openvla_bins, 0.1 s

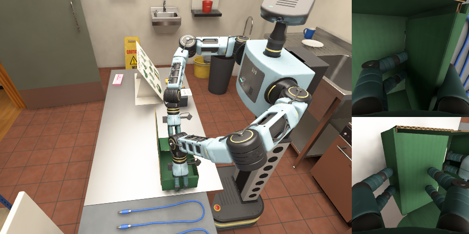R -7 114 1005, 4 98 21, 11 21 -97, 57, tips 19 -36 131, 19 36 131, -19 36 131, -19 -36 131. L 19 304 889, 3 93 37, 15 36 -92, 4, tips 18 10 128, 19 -10 126, -19 -11 126, -19 8 129. Base. Camera 834, 2 -75 -66

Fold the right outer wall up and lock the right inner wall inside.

128 134 131 140 128 131 131 128 128 128 128 128 128 128 128 128 128 128 128 128 128 128 128 128 128 0 128 128 128 128 128 128 128 128 128 128 128 128 128 128 128
